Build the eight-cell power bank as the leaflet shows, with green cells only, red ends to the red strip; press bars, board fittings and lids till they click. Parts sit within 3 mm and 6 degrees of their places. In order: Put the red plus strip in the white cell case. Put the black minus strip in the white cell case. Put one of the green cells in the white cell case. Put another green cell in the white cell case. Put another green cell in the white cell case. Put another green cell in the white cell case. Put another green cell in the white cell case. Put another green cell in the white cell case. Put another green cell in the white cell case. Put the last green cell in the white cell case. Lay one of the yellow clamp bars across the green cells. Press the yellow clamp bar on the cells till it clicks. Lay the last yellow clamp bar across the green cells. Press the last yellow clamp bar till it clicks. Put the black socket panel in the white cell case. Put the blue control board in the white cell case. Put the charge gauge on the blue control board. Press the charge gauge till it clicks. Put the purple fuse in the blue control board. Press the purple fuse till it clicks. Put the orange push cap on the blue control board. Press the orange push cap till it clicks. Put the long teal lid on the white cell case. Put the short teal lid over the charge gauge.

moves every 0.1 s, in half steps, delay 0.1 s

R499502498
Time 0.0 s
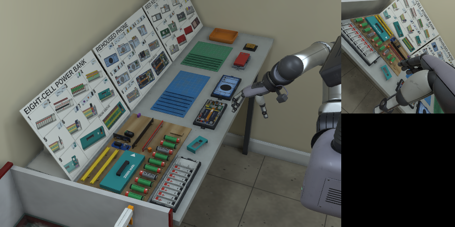C537 R560702516500600500407500536081t513490603i518589604m503590605r489590602e634678560

R499498498
R499488498e500486500
R499472498e500470500
R499454498e500454500
R499438498e499442498
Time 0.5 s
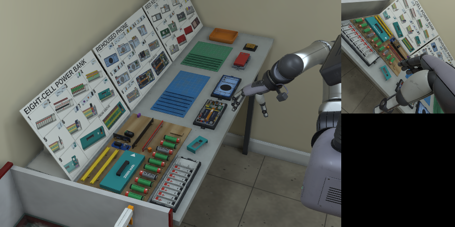C537 R560700516500600500407500536081t513490603i518589604m503590605r489590602e634676560

R502434499e500440497
R502442499e500442500
R502444499e500442500
R499442498e500440500
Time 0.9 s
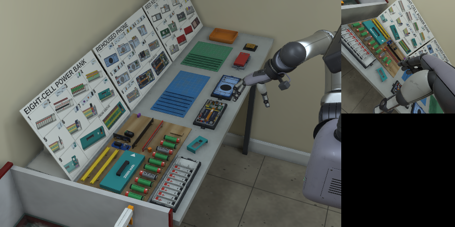C537 R560690516500600500407500536081t513490603i518589604m503590605r489590602e634667559

R499442498e500440500
R499442498e500440500
R499442498e500440500
R499444498e500442500
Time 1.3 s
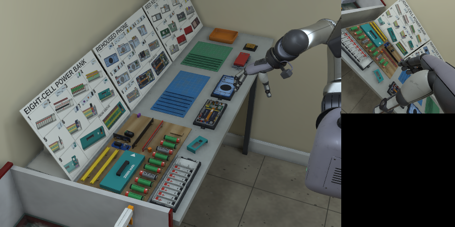C537 R560681516500600500407500536081t513490603i518589604m503590605r489590602e634658559

R499448498e500444500
R499454498e501448502
R499466498e500456503
hold
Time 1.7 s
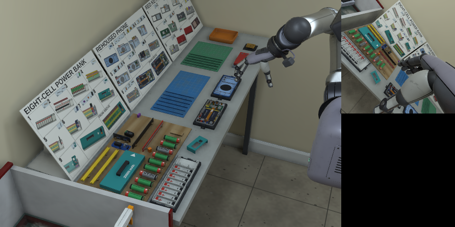C537 R560672516500600500407500536081t513490603i518589604m503590605r489590602e634649559

hold
hold
hold
hold
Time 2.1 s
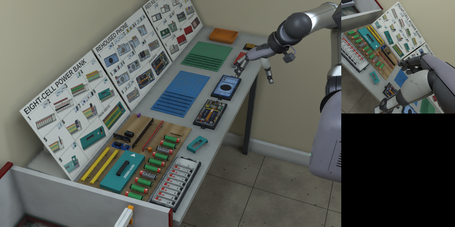C537 R560670516500600500407500536081t513490603i518589604m503590605r489590602e634646560

B505498499
B515494498
R497502502 B528488497
B540483495
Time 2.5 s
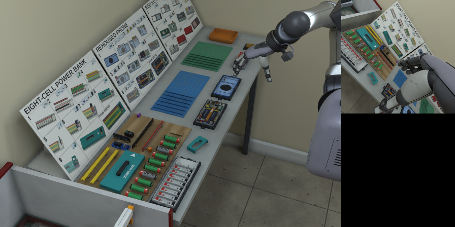C537 R558669518500600500407500537081t513490603i518589604m503590605r489590602e632645562

B549479494
B554476493
B555476493
B553477493
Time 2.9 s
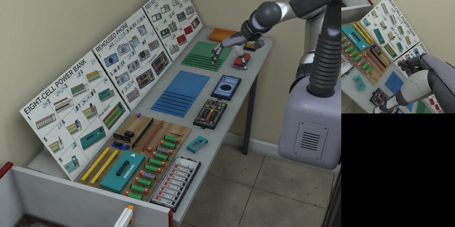C537 R542670537500600500408500538081t513490603i518589604m503590605r489590602e619646577

B546480494
B537484496
B525490497
B512495498
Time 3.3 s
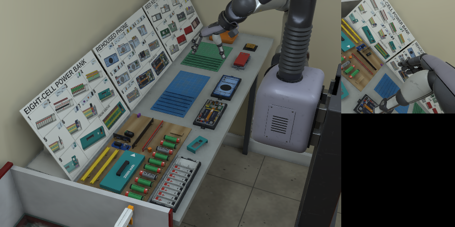C537 R529670553500600499408500540081t513490603i518589604m503590605r489590602e605646593

hold
hold
hold
hold
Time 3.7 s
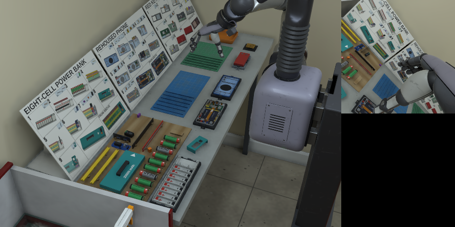C537 R528669553500600500408500540081t513490603i518589604m503590605r489590602e603646595

hold
hold
Ri501500500r500487501
Ri502500500m501500500r500463494
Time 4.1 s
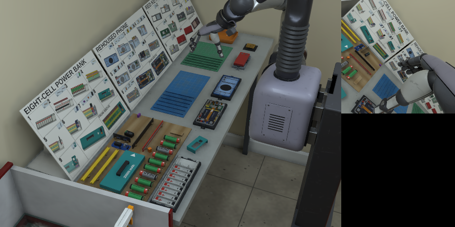C537 R528670554500600500408500540081t513490603i518589604m503590605r489590602e603646595

Rm502500500r502447471
Rr502458456
Rr502481462
Rr501496481
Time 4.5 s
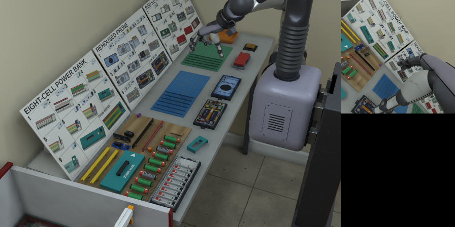C537 R528670554500600500408500540081t513490603i520589604m505590605r491534569e603646595

Rr500499494
R499502498t500502501i500496501m500498500r500500496
R490508500t500511501i500486501m500489500
R478518501t500511501i500486501m500488500e482504506
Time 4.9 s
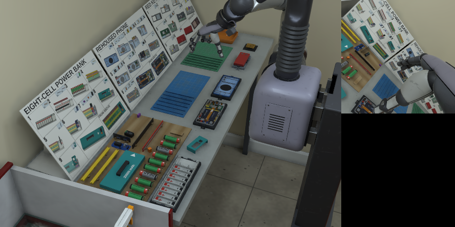C537 R528670554500600500408500540081t513490604i520587605m505589605r491534557e603646595

R456534505501500502500t500514501i500489500m500488500e466508511
R434552510501500504500t500511500i500490500m500488500e453508511
R412568514502500506500t500512500i500489500m500488500e442502509
R398582515502500506500t500512500i500489500m500488500e435492504
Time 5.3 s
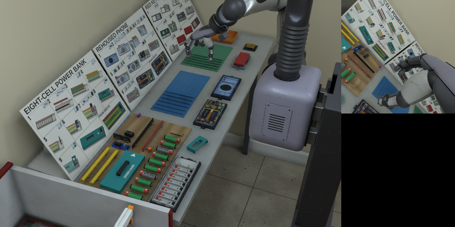C537 R521675555499600500408499540053t513506605i520570606m505573605r491534555e599646596

R394592515503500508500t500511500i500488500m500488500e429486499
R394598515503500508500t500510500i500494500m500488500e425488497
R398604515503500508500t500509500i500494500m500495500e419496496
R404610513503498508500t500504500i500496500m500495500e415504494
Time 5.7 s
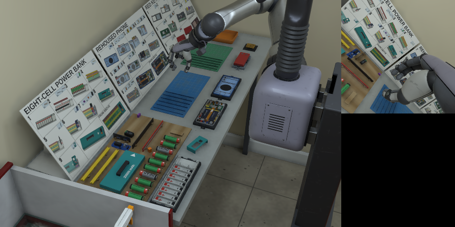C537 R504689558496600501409496540027t513519605i520558606m505558606r491534555e588644596

R410616511t500504500e412514494
R419622509t501508498i500495499m500494499e411526492
R431630505502500503500t500502500i500499500m500499500e415534494
R444636502e420544493
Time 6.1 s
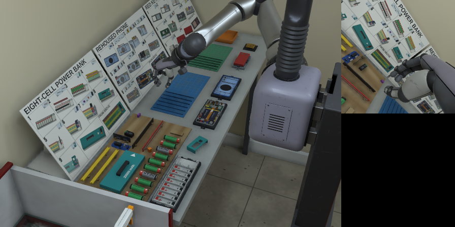C537 R490706560494600503409493540015t513526604i520553605m505554605r491534555e575646595

R459642499e424554492
R469646496e431562492
R476646495e438568492
R481644495e439574486
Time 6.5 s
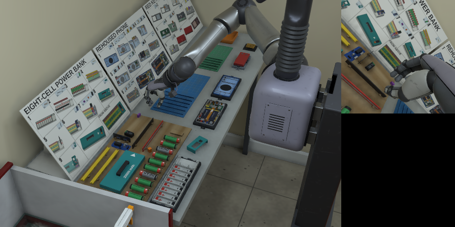C537 R483728560493600503409493540018t513524605i520554606m505555605r491534555e562653594

R484630495e450572487
R488616494
R493592498
R498572497
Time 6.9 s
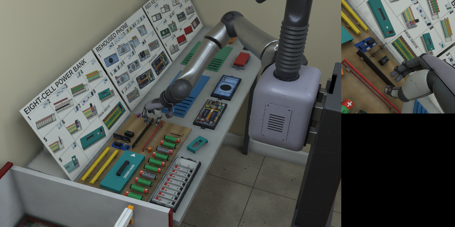C537 R481748559493600503409492540018t513524605i520554606m505555605r491534555e553664592

R499546498
hold
hold
hold
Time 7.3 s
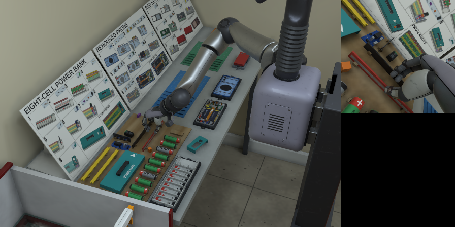C537 R480755559493600503409492540018t513524605i520554606m505555605r491534555e550670591

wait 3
R502502499
R500502497
hold
hold
R502512499
R504522499
R504528499
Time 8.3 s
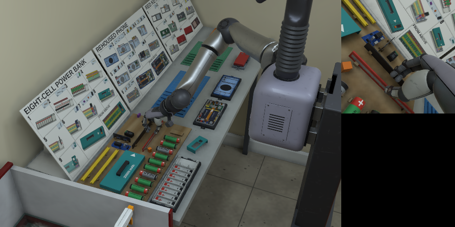C537 R480756559493600503409492540018t513524605i520554606m505555605r491534555e550670590

R503528498
R502520499
hold
hold
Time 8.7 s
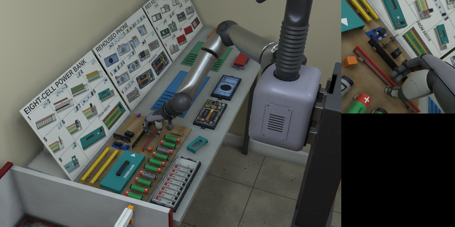C537 R481760559493600503409492540018t513524605i520554606m505555605r491534555e549672590

Rt500505500i500495500m500495500
Rt500506500i500494500
Rt500506500i500493500m500494500
Rt500506500i500493500m500494500
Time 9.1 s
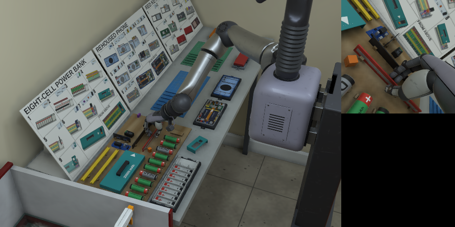C537 R481760559493600503409492540011t513527605i520551606m505551606r491534555e549673590

Rt500506500i500493500m500494500
Rt500506499i500494499m500494499
R499500498t500508497i499494498m500496498
R499490498t503524488i497487494m499490494r500500498
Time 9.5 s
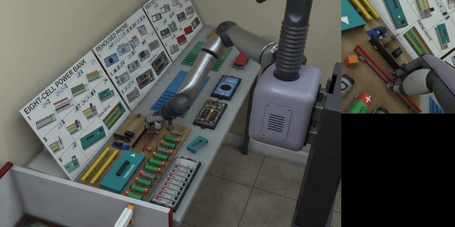C537 R481760559493600503409492540000t513532605i520545606m505545606r491534555e549673590

R499476496t506537475i494481489m498484488
R505458476t507540471i493479487m498482487r500500497
R509448453t506539472i491478488m499482488e499478498
R517456417m498481488r500500498e479486486
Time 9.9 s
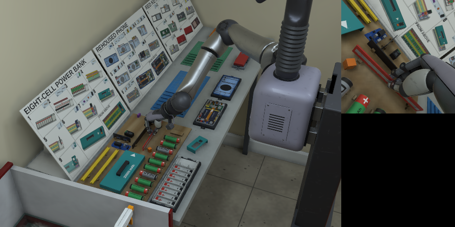C537 R481757558493600503409492540000t513535604i521543605m505544604r491534553e550671590

R523472387t507538473i493477487r500500498
R525488368r500500498
R527498357
R527500354m498481487r500501498
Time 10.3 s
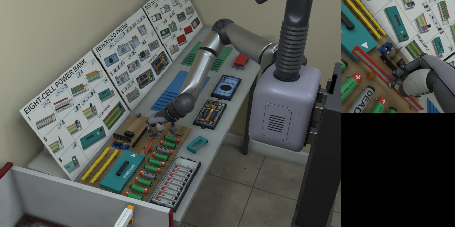C537 R484751543493600503409492540000t513535604i520544606m505545605r491534551e544669586

R530500354e427532420
R530500354
R529502360r500501498
R526506375
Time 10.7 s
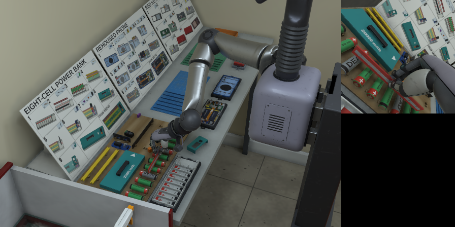C537 R488751521493600503409492540000t513535604i520544606m505544605r491535549e532673574

R520510394
R515516424
R511522449
R507518472
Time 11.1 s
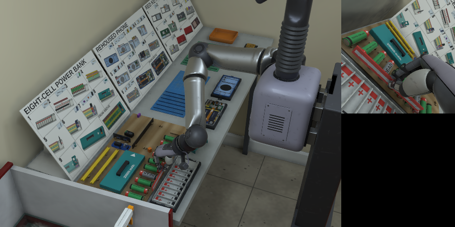C537 R492752503493600504409492540000t513535604i520544606m506544605r491536547e524678560

hold
R501506494
hold
hold
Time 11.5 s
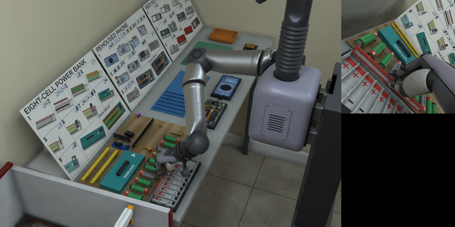C537 R492754500493600503409492540000t513535604i520544606m506544605r491536547e523680557

hold
R502502499500500503500
R504502499499502506500
R506504498500504510500
R509504498500506513500
R506504498498504514500
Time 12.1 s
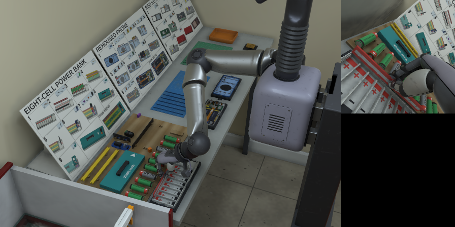C537 R493754499490599503409490541000t513535604i520544606m506544605r491536547e523681557

R506504498498504511500
R504508499
R504512499
R502516499i493476486
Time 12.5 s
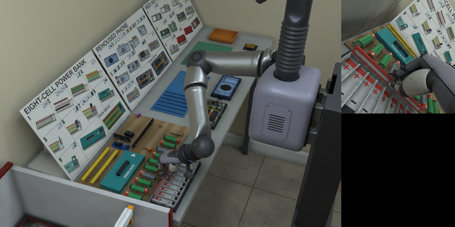C537 R493755499484599503411485543000t513535604i520544606m506544605r491536547e523682556

R500516500
R496512501
R494508502
R494510502e504510505
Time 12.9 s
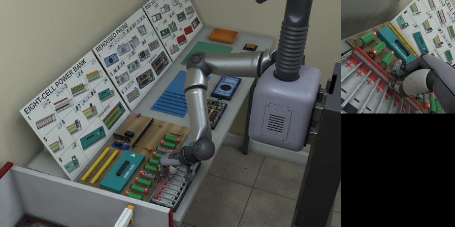C537 R493757499484599503411484543000t513535604i520543606m506544605r491536547e523683555

R498512501
R500514500
hold
R500512500500500500500
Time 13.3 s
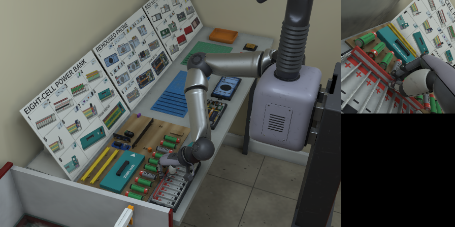C537 R493757499483599503411484543000t512536604i520543606m506545605r491536547e523684555

Rt508537474
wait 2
R500506500
R500498500
R500492500
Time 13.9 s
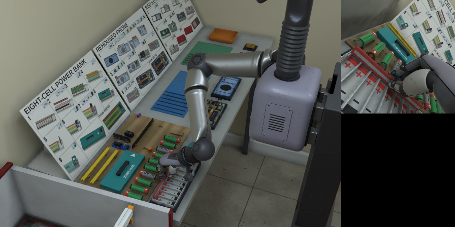C537 R493757499483598503411483543000t513536604i520543606m506545605r491536547e523684556

R500486500
R500486500
hold
hold
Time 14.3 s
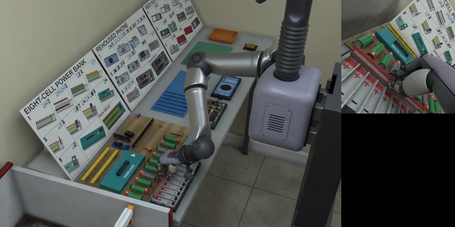C537 R493755499483599503411484543000t513535604i520543606m506545605r491536547e523683556

hold
hold
R502502499502502503500
R503502498505502506500
R505504496504504509500
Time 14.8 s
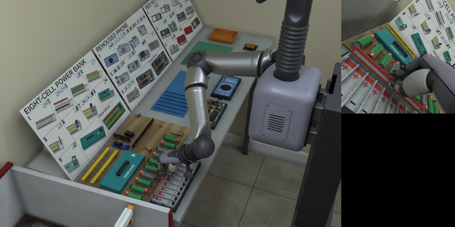C537 R493755500483599503411483543000t513535604i520543606m506545605r491536547e523683556

R506506495506504511500
R505512496
R502518499
R497516500
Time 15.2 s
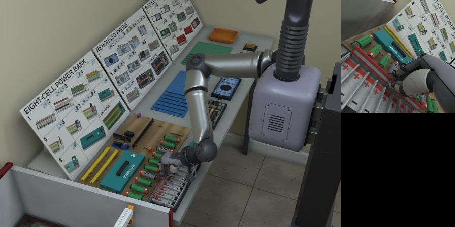C537 R493755499478597506413478545000t513535604i520543606m506545605r491536547e523684553

R494512502
R494510502
R498512501
R500510500
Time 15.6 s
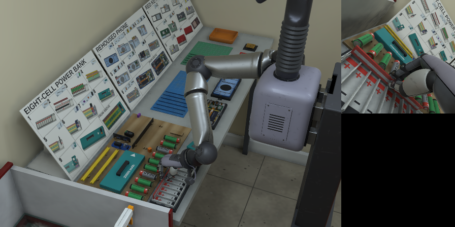C537 R493757499478597507413477545000t513535604i520543606m506545605r491536547e522685553

hold
hold
R500498500t508537474i492475485m498480487
R500492500
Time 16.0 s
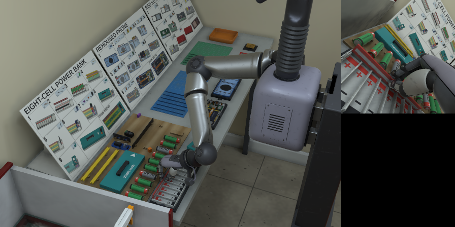C537 R493758499478597507414477545000t513535604i520543606m506545605r491536547e523685553

R500484500
R500480500
hold
hold
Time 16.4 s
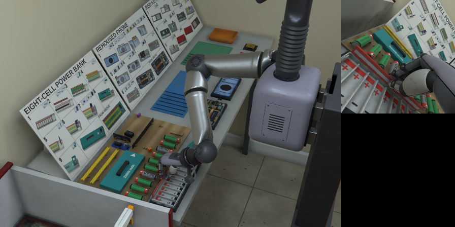C537 R493755499478597507413477545000t513535604i520543606m505545605r491536547e522684553

hold
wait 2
R503502498502500499500
R505504496503498498500
R505512496
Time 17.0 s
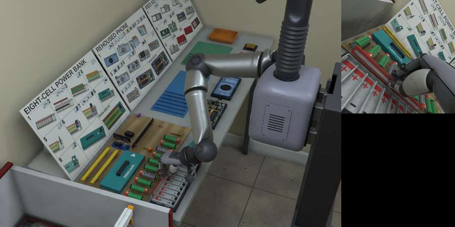C537 R493755499478597507413477545000t513535604i520543606m505545605r491536547e522683553

R502516499
R498516501
R494512502
R496510501
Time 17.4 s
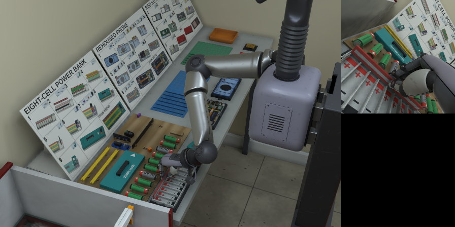C537 R493756499479597508413477544000t513535604i520543606m505545605r491536547e522684552

R498512501
hold
hold
hold
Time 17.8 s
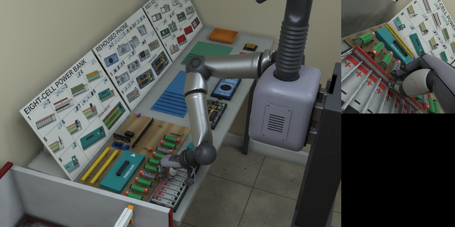C537 R493758500479597508413478544000t513535604i520543606m505545605r491536547e522685552

hold
Rt506529483i494480489m499485490
Rt502511496i498493497m500494497
Rt500499500i500501500m500501500
Rt500498500i500502500m500502500
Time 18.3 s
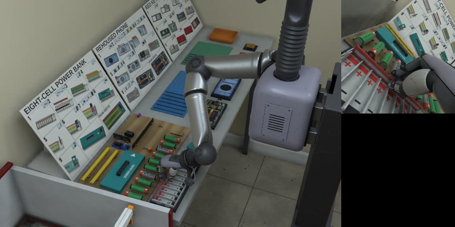C537 R493758500479597508413477544000t513535604i521544606m505545605r491536547e522685552

Rt500497500i500503500m500503500
Rt500496500i500503500m500503500
Rt500492500i500508499m500506499r500499504
Rt500491501i499506499m500505500
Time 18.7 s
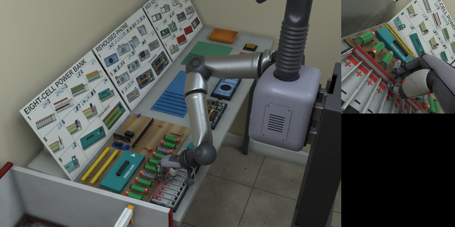C537 R493758500479597508413477544003t513533603i521548606m505549605r491536547e522685552

Rt500491501i499504499m500502500r500499505
Rt499491501r500499504
Rt499492502i500499500r500499504
R502492499t499492502
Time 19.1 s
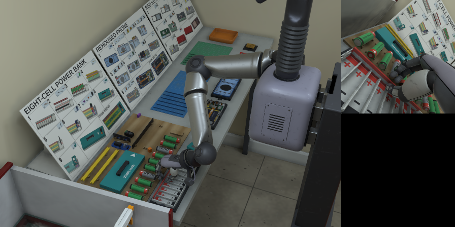C537 R493758500479597508413477544012t513528603i520553605m505552605r491534553e522685552

R500482503t499490502i500502500m500503500
R491470524499500498500t500491501
R482466552t500499500e516466558
R469474589498498494500t500504499
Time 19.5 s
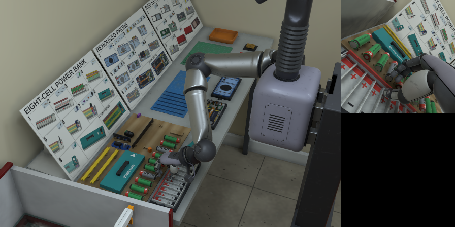C537 R492755501479597508413478544023t512518605i520554605m505554605r491534555e522683554

R461486617498498491500
R453494636498496491500t500504500
R450498643497496490500
R449498644497496490500e569456594
